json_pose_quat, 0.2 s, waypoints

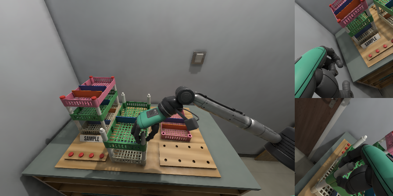R 327 -21 1101, -4 15 -99, -3 99 15, 17, tips 15 33 124, 23 66 126, 5 63 125, -10 43 56, -22 42 51. L 226 446 1242, 0 0 -100, -99 15 0, 19, tips 17 -23 107, 17 -71 107, 7 -44 74, -10 -40 66, -21 -39 60. Base. Camera 100 -9 1442, 83 -9 -56, -10 -99 0
{"right": {"position": [0.327, -0.021, 1.101], "rotation": [0.018, 0.014, -0.997, -0.074], "gripper": 0.017, "thumb": [0.015, 0.033, 0.124], "index": [0.023, 0.066, 0.126], "middle": [0.005, 0.063, 0.125], "ring": [-0.010, 0.043, 0.056], "little": [-0.022, 0.042, 0.051]}, "left": {"position": [0.226, 0.446, 1.242], "rotation": [0.000, -0.652, 0.758, 0.001], "gripper": 0.019, "thumb": [0.017, -0.023, 0.107], "index": [0.017, -0.071, 0.107], "middle": [0.007, -0.044, 0.074], "ring": [-0.010, -0.040, 0.066], "little": [-0.021, -0.039, 0.060]}, "base": [0.000, 0.000, 0.000]}

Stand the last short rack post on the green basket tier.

{"right": {"gripper": 0.019, "thumb": [0.015, 0.031, 0.124], "middle": [0.005, 0.064, 0.125], "ring": [-0.011, 0.042, 0.056], "little": [-0.021, 0.042, 0.051]}, "left": {"position": [0.227, 0.446, 1.242], "index": [0.017, -0.071, 0.108], "middle": [0.006, -0.044, 0.074]}}
